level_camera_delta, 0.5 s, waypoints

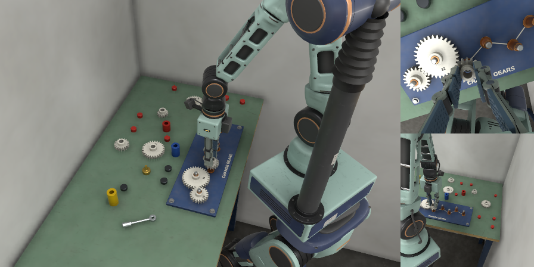R 47 916 837, 0 100 0, 37 0 93, 24. Camera 992, 1 70 71, 100 -2 0

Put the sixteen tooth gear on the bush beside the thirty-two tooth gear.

R500513500500498500477
